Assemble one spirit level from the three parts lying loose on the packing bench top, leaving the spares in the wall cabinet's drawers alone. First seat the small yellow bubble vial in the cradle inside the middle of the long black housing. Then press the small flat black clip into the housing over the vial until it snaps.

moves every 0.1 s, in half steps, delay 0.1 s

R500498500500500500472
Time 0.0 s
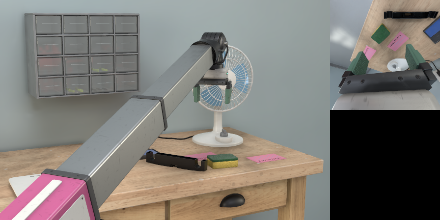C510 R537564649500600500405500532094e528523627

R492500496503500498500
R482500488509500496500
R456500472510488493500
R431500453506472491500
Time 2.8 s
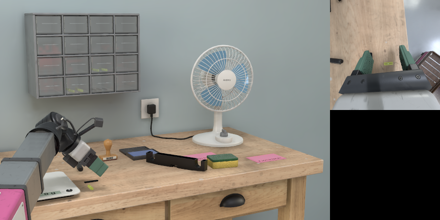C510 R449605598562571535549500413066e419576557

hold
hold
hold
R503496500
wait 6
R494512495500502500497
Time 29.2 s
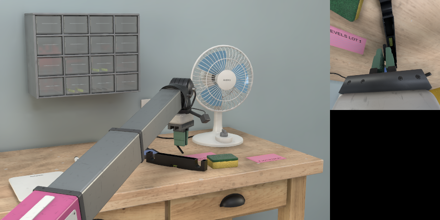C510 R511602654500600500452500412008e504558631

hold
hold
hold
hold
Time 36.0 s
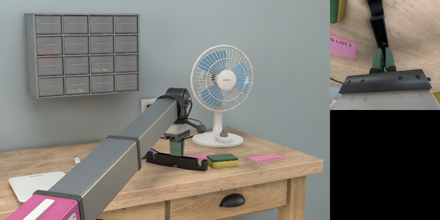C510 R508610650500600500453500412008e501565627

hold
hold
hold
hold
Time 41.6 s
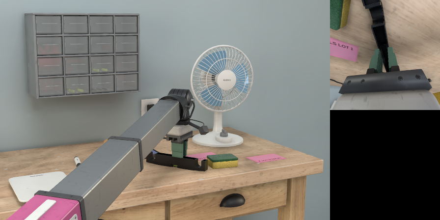C510 R510610649500600500453500412017e503566626

hold
hold
hold
hold
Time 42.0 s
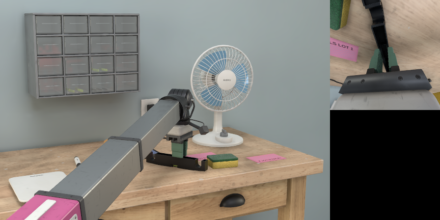C510 R510610649500600500453500412017e503566626

hold
hold
hold
R493494515492498503497
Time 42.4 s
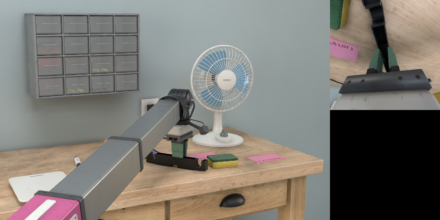C510 R510610649500600500453500412017e503566626

R489492527486498507496
R492498523481498511500
R499506508481500511500
R500516500486500507500
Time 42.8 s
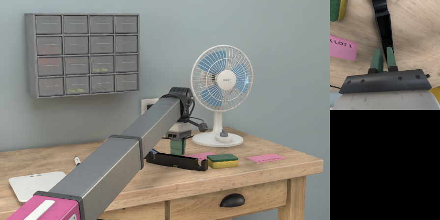C510 R509610653494599489454487412013e504566635

R500522500491500504500
R499524498
R500520500
R502514499
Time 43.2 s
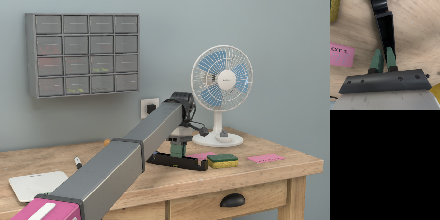C510 R508615653492598484454482413013e505571637

R502510499
R500504500
R500502500500500500497
hold
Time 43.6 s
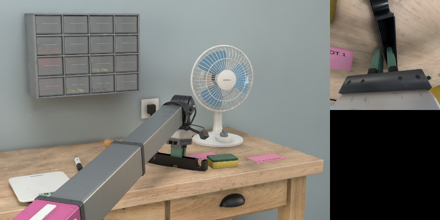C510 R509617653492598484454482413013e505572637

R499500498
R499500498500500500497
hold
hold
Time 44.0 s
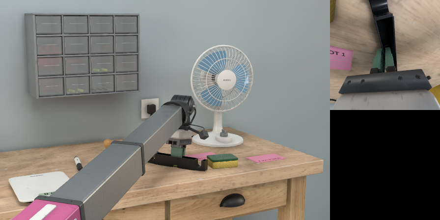C510 R508617653492598484454482413007e505572637

hold
hold
R502500499509500496496
R502500499518500490497
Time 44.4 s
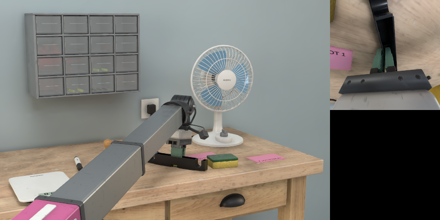C510 R509617653493599486454485413006e504572636

R499500498521500488500
R500500500519500489510
R501500502513500494507
R501502502
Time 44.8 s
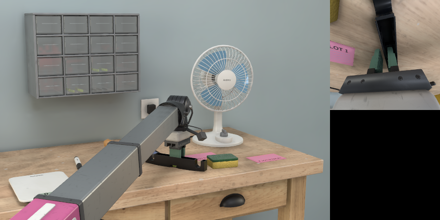C510 R509617653500600499453499412016e501572630

R502504503502500499500
R502508503
R502510503
R501514502
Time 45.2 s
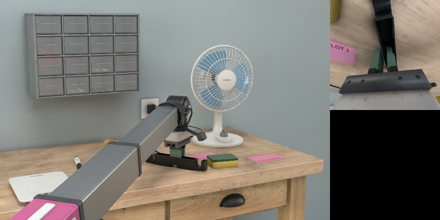C510 R509617653500600500453500412013e501572630

R501516502
R501518502
R501520502
R501520502
hold
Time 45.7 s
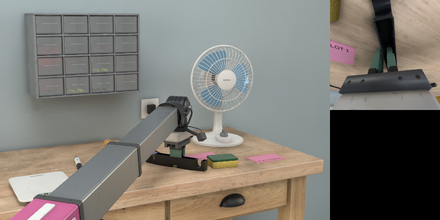C510 R509617653500600500453500412013e501572630

hold
R501510502
R501498502
R501484502
R501468502
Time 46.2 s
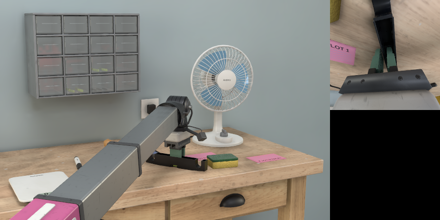C510 R509616653500600500453500412013e501571630

R500448500
R501432502500500500540
R502414503500500500540
R502406503500500500540
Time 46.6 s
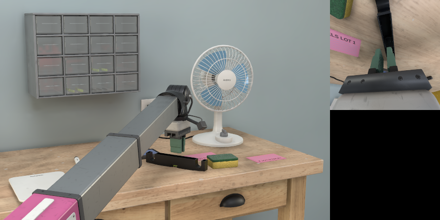C510 R509603653500600500453500412028e501559630

R502416503500500500540
R501434502500500500540
R500464500500500500533
hold
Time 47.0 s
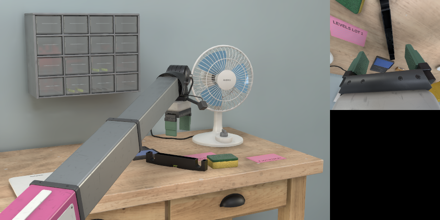C510 R509589654500600500453500412094e502547631

R500498500
hold
hold
hold
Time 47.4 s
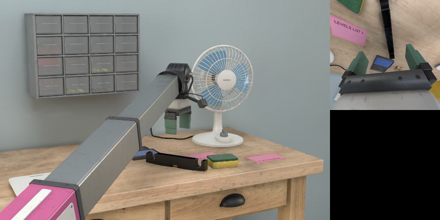C510 R509589654500600500453500412094e501547631

hold
hold
hold
hold
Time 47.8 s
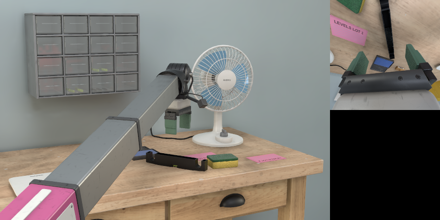C510 R509589654500600500453500412094e501547631

done
